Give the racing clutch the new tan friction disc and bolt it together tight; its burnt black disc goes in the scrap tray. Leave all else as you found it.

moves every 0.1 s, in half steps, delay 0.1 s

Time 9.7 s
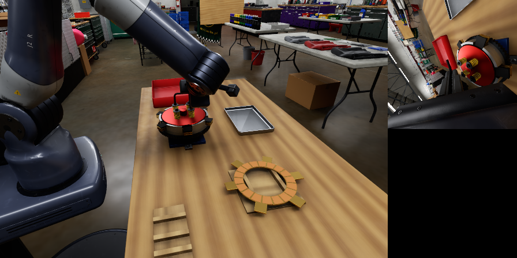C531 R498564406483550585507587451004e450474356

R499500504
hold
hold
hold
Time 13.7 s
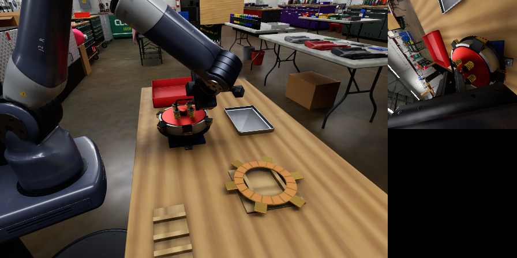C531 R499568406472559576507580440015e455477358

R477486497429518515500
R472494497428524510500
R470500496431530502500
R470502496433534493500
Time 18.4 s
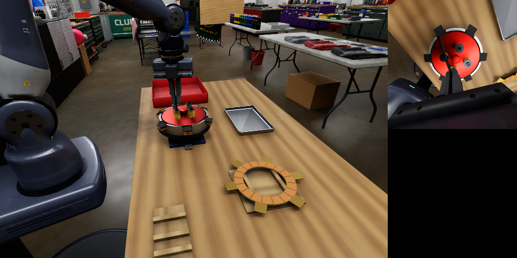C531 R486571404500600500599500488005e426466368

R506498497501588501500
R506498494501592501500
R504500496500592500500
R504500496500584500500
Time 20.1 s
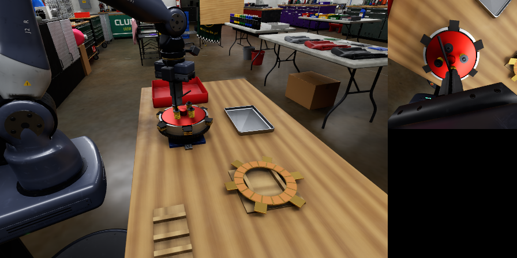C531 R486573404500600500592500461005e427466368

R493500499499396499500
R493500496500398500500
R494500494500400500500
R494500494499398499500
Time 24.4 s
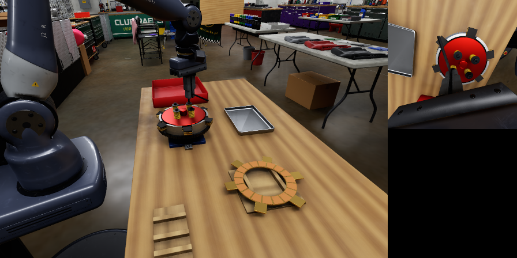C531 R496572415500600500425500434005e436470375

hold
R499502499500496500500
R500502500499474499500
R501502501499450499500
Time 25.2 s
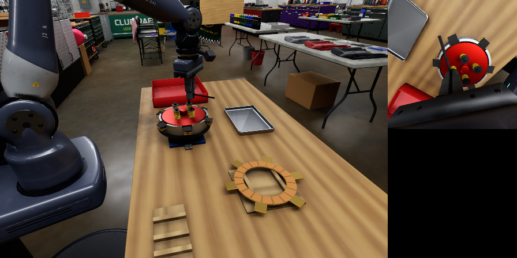C531 R497573415500600500459500409005e436470375

hold
hold
R499502499499498501500
hold
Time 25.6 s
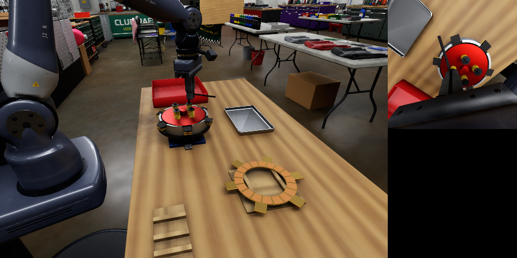C531 R497573415500600500463501407005e436470375

hold
R499502501500456500500
R499500504500412500500
R499502504500396500500
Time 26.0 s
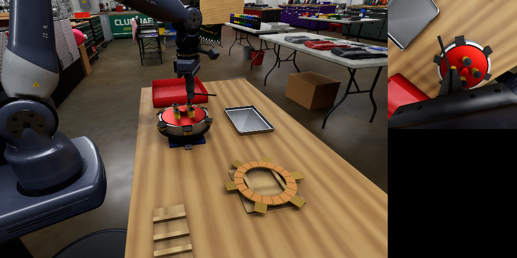C531 R497573416500600500485500401005e437470376

R496502504500392500500
R496502504500394500500
R493502504497392500500
R493500501497394500500
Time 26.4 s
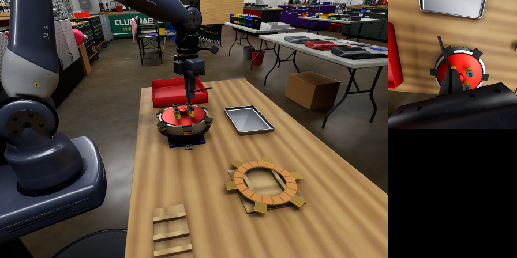C531 R496573417500600501562500421005e437470376

R492500500500396500500
R492500500500394500500
R490502499497394500500
R491502497497396500500
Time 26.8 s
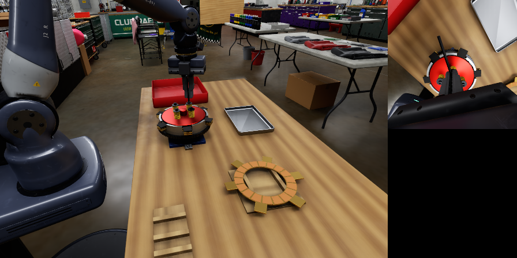C531 R495573418500600500600500490005e436470376

R491500494500396500500
R491500494500396500500
R493502493499394501500
R494502492497394500500
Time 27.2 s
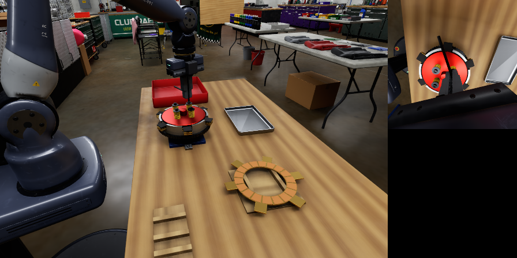C531 R494573417500600500577499564005e435470376

R494500492500404500500
R497500494500452500500
R497498497500502500500
R499492499499514501500
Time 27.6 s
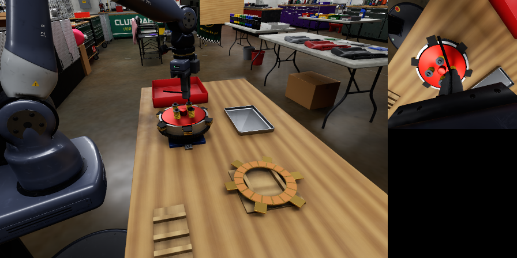C531 R493573417500600500536500593005e434469375

R497484497499514501500
R500482497500546500500
R506484497500584500500
R508492494501600501500
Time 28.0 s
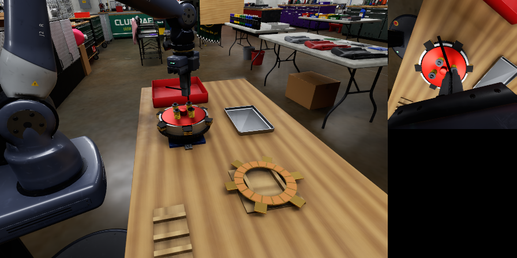C531 R493570416500600500561500579005e433469375

R508496491501604501500
R507498487500604500500
R508500486500604500500
R510500484500606500500
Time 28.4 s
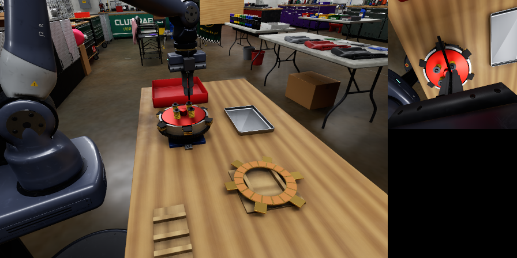C531 R495570415500600500599500513005e434469374

R511500483500606500500
R510500482500602500500
R510500482501604501500
R507500482501604501500
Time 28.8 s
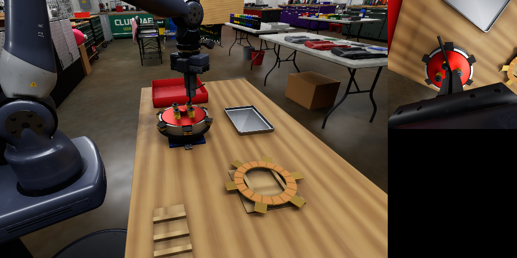C531 R498570411500600500579500438005e435469373

R506500480500604500500
R504500479500602500500
R505500477500604500500
R504500479500604500500
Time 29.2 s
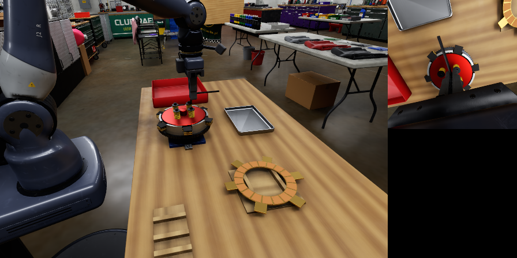C531 R499570407499600500511500401005e435469372

R501498479500604500500
R501498479501598499500
R501500482501586499500
R498500487500558500500
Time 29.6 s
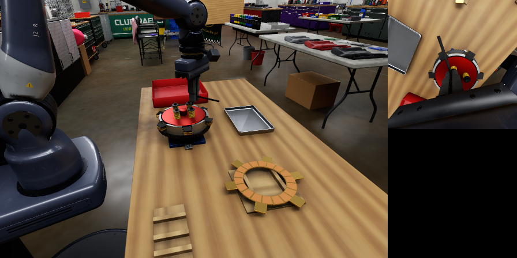C531 R500570402500600500440500420005e435469370

R499500493500528500500
R499498499500510500500
hold
hold
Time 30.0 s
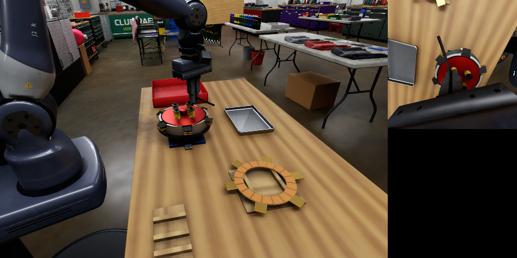C531 R500570401500600500424500435005e434468369

hold
hold
R500500497
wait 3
R493504507
R489508514
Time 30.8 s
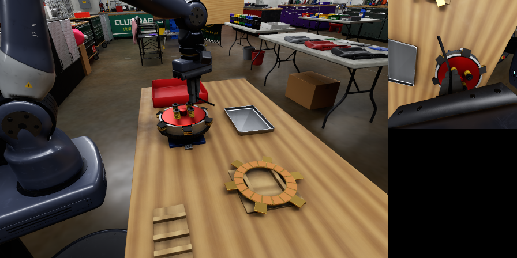C531 R500570401500600500424500435005e434468369

R492510509
R497510500
R500510497
R499510499
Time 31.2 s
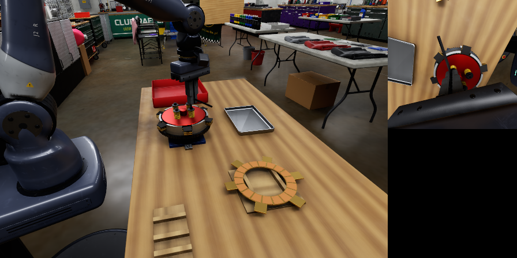C531 R498572403500600500424500435005e435469370

hold
R500502500500496500500
R500502500500474500500
R501502501500448500500
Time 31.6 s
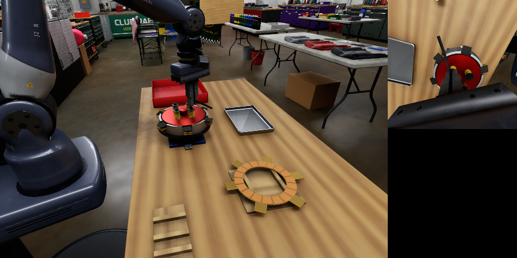C531 R498573403500600500425500434005e435469370

R501502501500440500500
R501502501500442500500
R500502500500460500500
R500502500500480500500
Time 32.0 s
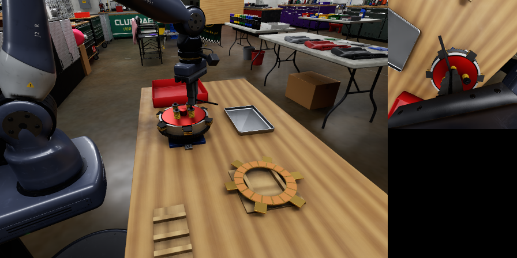C531 R499573404500600500456500410005e435469371

hold
hold
hold
hold
hold
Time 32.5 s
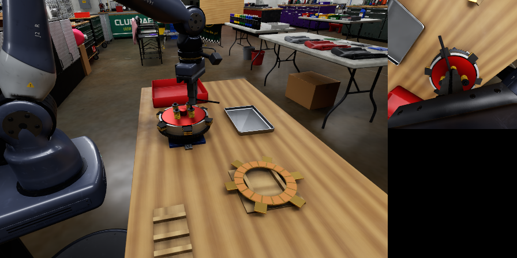C531 R499573404500600500463500407005e435469371

R499502501499454501500
R499502504499410501500
R497502506500394500500
R497502506500394500500
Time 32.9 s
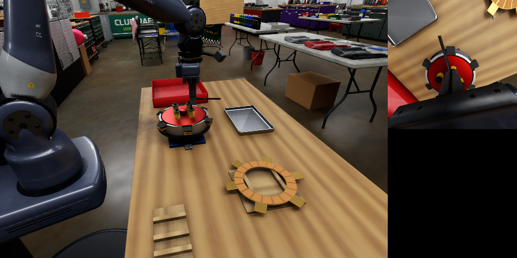C531 R499573405500600500505500400005e436469371

R494502506500392500500
R493502504500390500500
R492502503499390499500
R492502503497394500500
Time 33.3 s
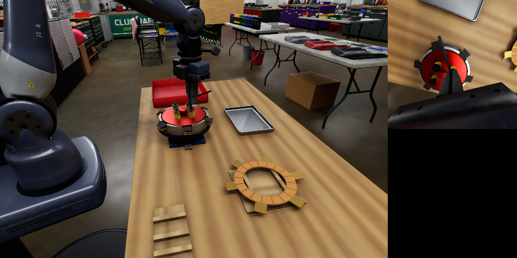C531 R498573406500600501575500434005e435469371

R490502501499392501500
R490502499500392500500
R490502499500392500500
R490502496497394500500
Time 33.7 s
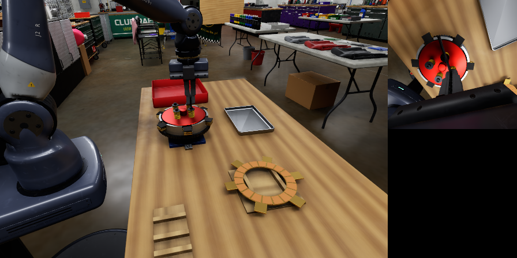C531 R497573406500600501600500509005e435469371

R491502494499394501500
R491502494500396500500
R493502493500394500500
R494502492500400500500
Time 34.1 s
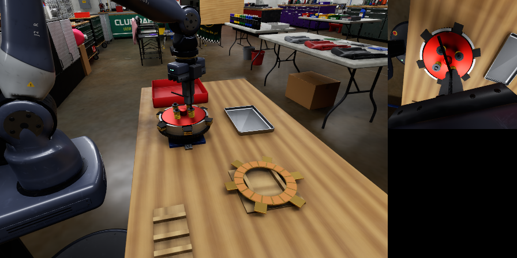C531 R495573406501600500563499577005e434468371

R497502494499450501500
R497500497499502501500
R499494499500514500500
R497486500500514500500
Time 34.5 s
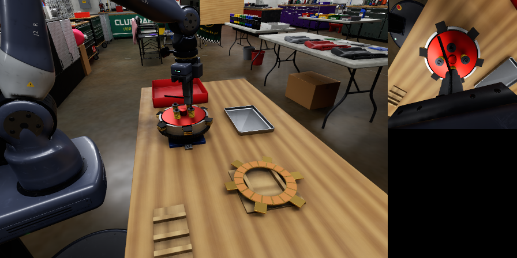C531 R495573405500600500540500592005e433468371

R497482503500546500500
R497484506501584501500
R496490510501602501500
R494494511500602500500
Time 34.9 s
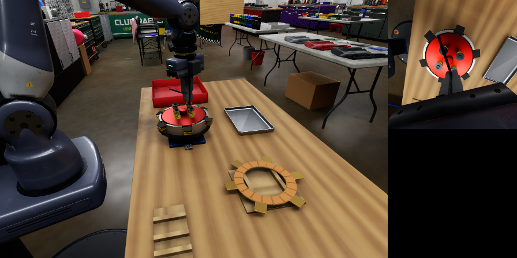C531 R495570406500600500575500566005e432468370

R493498510500606500500
R492500509501604501500
R493500507501604501500
R493500507501606501500
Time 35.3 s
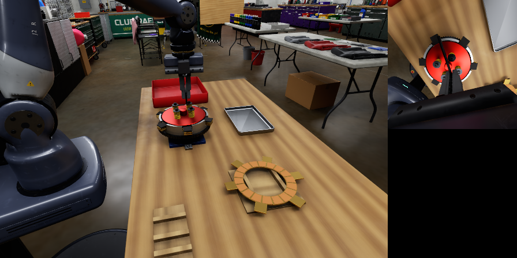C531 R493570409500600500600500493005e431468371

R494500506501606501500
R493500504501606501500
R492500503500606500500
R490500501500606500500
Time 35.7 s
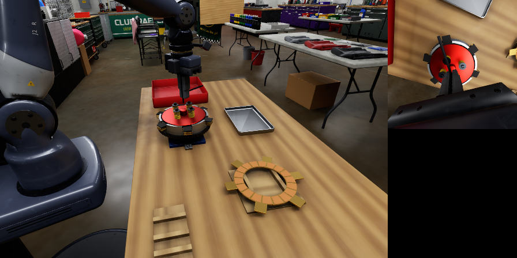C531 R492570410500600500564500423005e431468371

R489500500501606501500
R487500502501606501500
R487500502500606500500
R486500500500606500500
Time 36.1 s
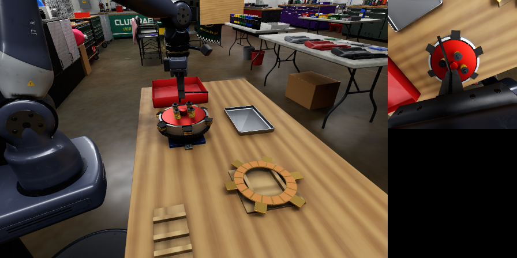C531 R489570411500600500489500401005e430467371

R486500500501600501500
R486500503501590501500
R490500501500560500500
R496498499500528500500
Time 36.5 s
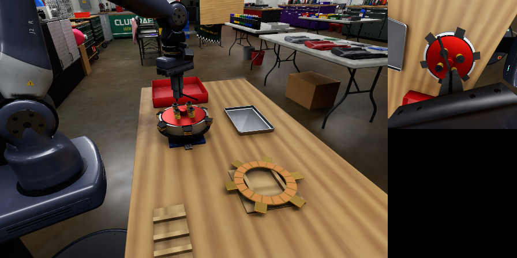C531 R486570411499600500428500431005e428467370

R497498497500510500500
hold
hold
hold
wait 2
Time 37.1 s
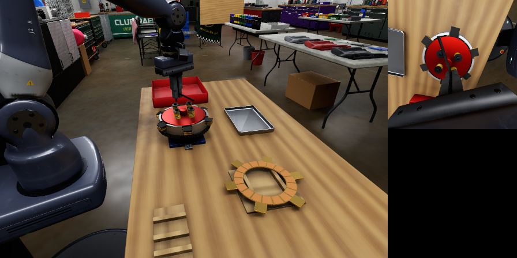C531 R486570411500600500423500436005e427467370

hold
R496504507
R490510513
R493510507
R499508499
R500510497
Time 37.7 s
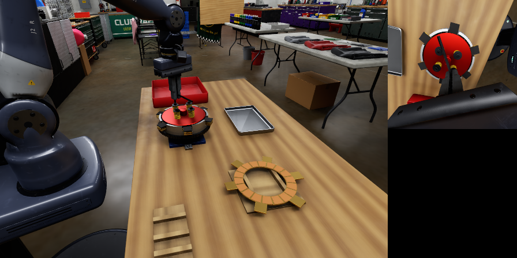C531 R485572413500600500423500436005e428467371

R500510497
R501506499
R501504499500496500500
R501504501500474500500
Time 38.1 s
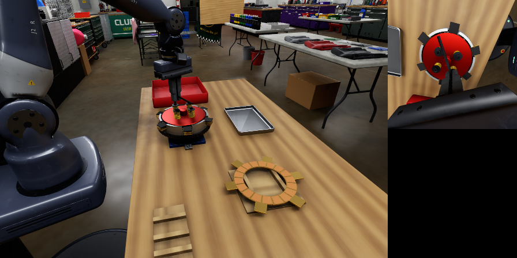C531 R485573413500600500423500436005e429467371

R501504501500450497500
R503504503500440497500
R503504503500442500500
R501504501499460501500
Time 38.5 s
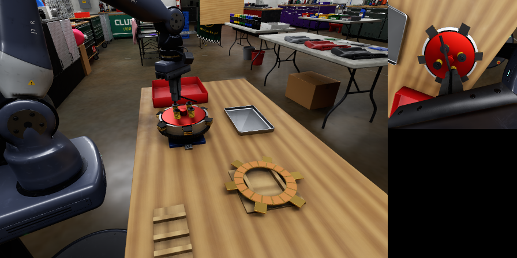C531 R485573413501600500444501417005e428467372

R500504500500480500500
R500504500500490500500
hold
hold
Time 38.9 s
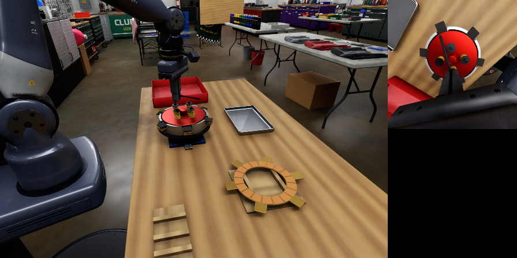C531 R485573413501600500460500408005e429467372

hold
hold
R500504503499452501500
R500504506500408500500
R500504506500394500500
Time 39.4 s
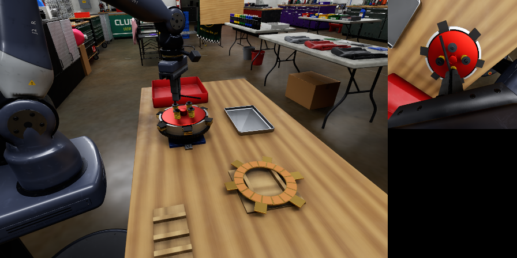C531 R485573414500600500473500404005e429467372

R497504506500392500500
R497504506499392499500
R494504506499388499500
R493504504499390501500
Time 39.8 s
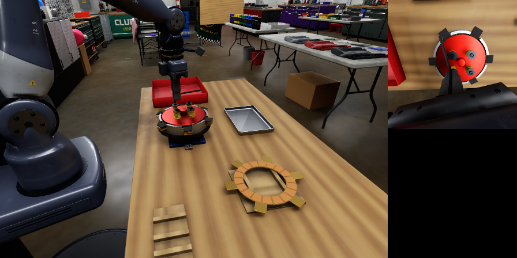C531 R485573415500600500550500413005e429467372

R493504501499392501500
R492504500500392500500
R492504500499392499500
R491504497499392499500
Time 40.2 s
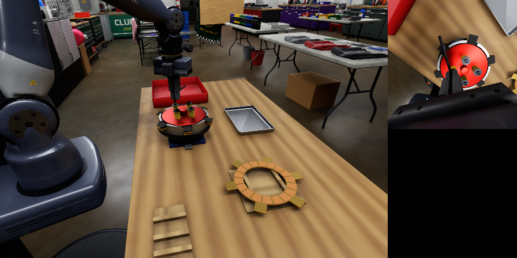C531 R484573416500600500597500476005e429467373

R491504497500392500500
R491504494500394500500
R493504493499394499500
R494504492499392499500
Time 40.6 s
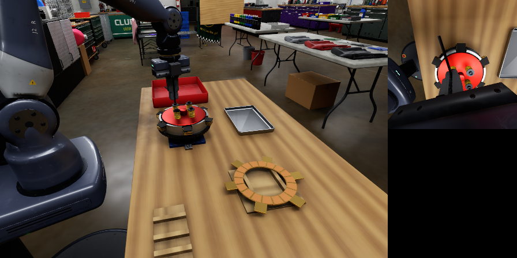C531 R482573416500600500585500553005e428467372

R496504493500400500500
R497502494500450500500
R499500499500500500500
R499494499499512501500
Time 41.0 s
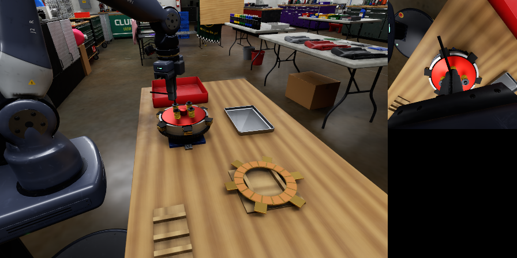C531 R482573415500600500538499592005e427467371

R499488499499514501500
R500488500500548500500
R503494503501588501500
R506500503501604501500
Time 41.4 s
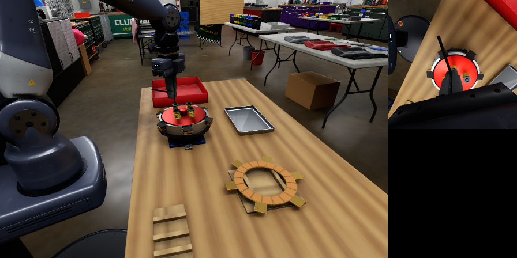C531 R482571415500600500557500582005e426466371

R507500504500610500500
R507498501500610500500
R506498500501610501500
R507500499501610501500
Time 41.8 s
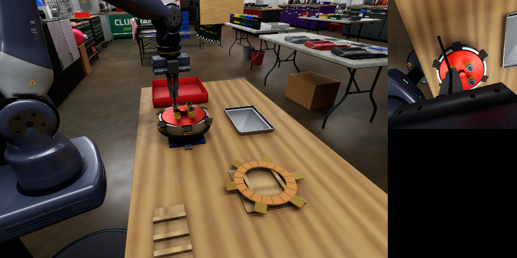C531 R483571416500600500599500515005e427467372

R506500497500608500500
R506500494500608500500
R504500496500600500500
R503504497501566501500
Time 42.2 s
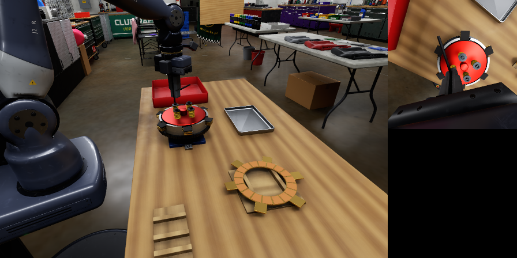C531 R484571415500600500578500437005e428467372

R501508499
R500510497
R499510499
R500506500496490504500
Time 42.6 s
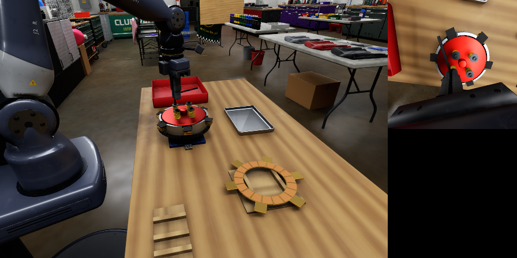C531 R485573415500600500556500417005e429467373

R499504501492484509512
R500504500496488507500
hold
hold
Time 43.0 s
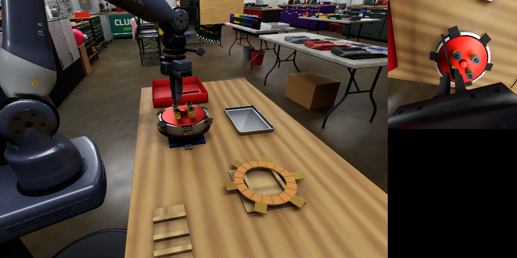C531 R485574415495600496563500422017e432469375

R499496499501500501500
R499480499507502510500
R501466499516506518500
R510464501527508529500
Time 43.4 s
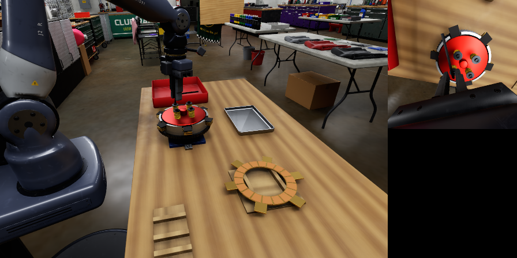C531 R485572415492600499562504422017e432468374

R520472503537508536500
R530484504543508539500
R538492507547506541500
R541496510553504538500
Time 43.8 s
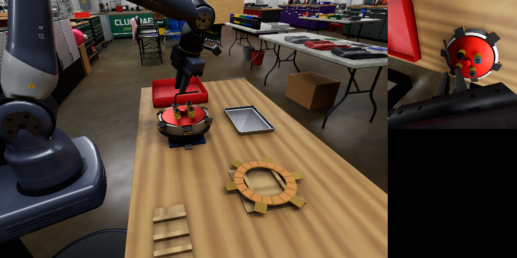C531 R489566416468591525552539424017e441471371

R538500510555504535500
R524508510551502531500
R507514510543502525500
R500510506524502515500
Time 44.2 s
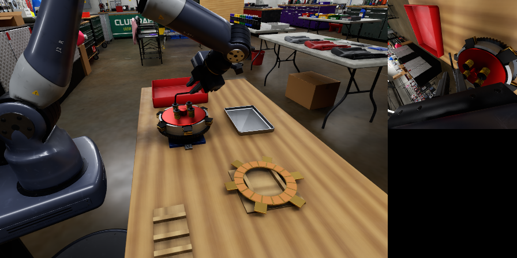C531 R497566419447563557534577446017e460481369

R499504501509500506500
hold
hold
hold
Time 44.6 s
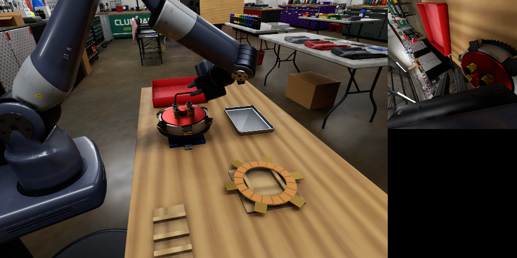C531 R497568420443552564528585455017e465485368

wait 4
R497500500501500501500
R497502500506500503500
hold
hold
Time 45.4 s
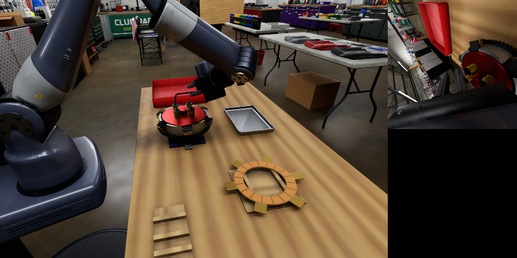C531 R497568420443550565527586457017e466486368

hold
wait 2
R496506507496506507500
R492514514490512513500
R489516517493510510500
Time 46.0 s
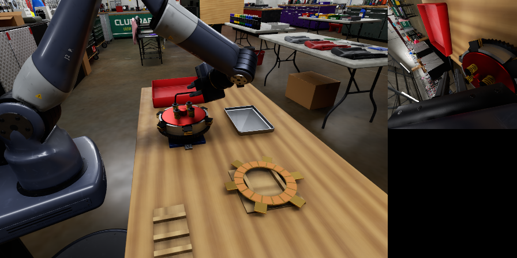C531 R496569421443549566522586454017e466486369

R489510514496504504500
R492506509499502501500
hold
hold
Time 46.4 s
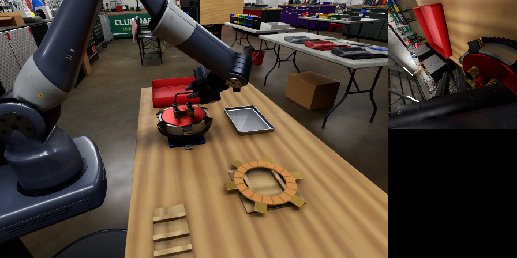C531 R495572424443549566517585451017e466487370

R499498499500500500484
R499498499
hold
hold
